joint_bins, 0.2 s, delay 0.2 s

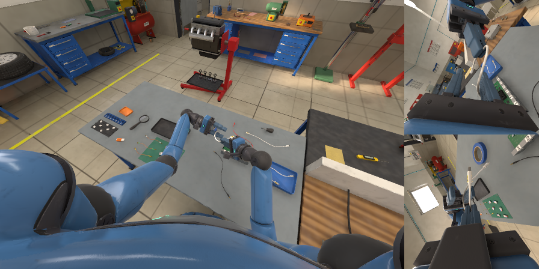R joints -10 -7 132 31 -72 71, 491 -35 296, 63 60 -49, -47 -22 -86, 3. L joints -3 31 63 83 -104 24, 551 -27 283, -30 -94 -14, -32 24 -92, 40. Torso joints 817. Base. Camera 102 12 873, 58 10 -81, 16 -99 0

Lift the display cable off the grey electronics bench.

128 128 128 128 128 128 1 128 128 128 128 128 128 109 128 128 128 128
